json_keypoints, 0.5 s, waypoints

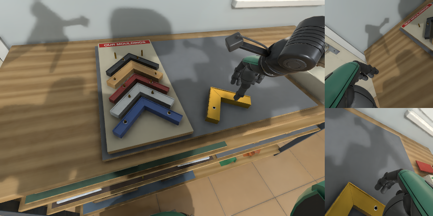R 438 -359 867, -1 0 -100, 84 -54 -1, 53, tips 15 13 124, 24 80 125, 6 81 125, -10 40 66, -22 40 59. L 425 233 1020, 0 0 -100, -100 0 0, 96, tips 15 12 123, 21 -106 124, 4 -106 125, -12 -107 122, -28 -104 102. Base. Head -17 37. Camera 194 -26 1171, 58 -23 -78, -28 -96 8
{"right": {"points": [438.9, -359.3, 987.4, 407.6, -339.2, 867.6, 468.8, -378.5, 867.2], "thumb": [14.7, 12.9, 124.4], "index": [24.0, 80.3, 125.2], "middle": [5.9, 81.1, 124.9], "ring": [-9.5, 40.5, 65.8], "little": [-21.7, 39.6, 59.1]}, "left": {"points": [425.5, 233.4, 1140.3, 367.2, 233.2, 1020.4, 483.2, 233.3, 1020.1], "thumb": [15.1, 12.0, 123.1], "index": [21.1, -105.7, 124.2], "middle": [4.0, -106.2, 125.3], "ring": [-12.5, -106.9, 121.5], "little": [-28.1, -104.4, 102.2]}, "base": [0.0, 0.0, 0.000], "head": [-0.299, 0.650]}

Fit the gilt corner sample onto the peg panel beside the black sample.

{"right": {"points": [439.3, -360.3, 958.2, 410.2, -341.6, 838.4, 466.8, -378.1, 838.0], "thumb": [14.9, 17.3, 124.4], "index": [24.0, 78.3, 125.2], "middle": [5.9, 79.1, 124.9], "ring": [-9.5, 40.4, 65.8], "little": [-21.6, 39.6, 59.2]}, "left": {"points": [425.5, 233.3, 1140.2, 367.3, 233.1, 1020.3, 483.3, 233.2, 1020.1]}, "base": [0.0, -0.2, 0.000], "head": [-0.298, 0.650]}
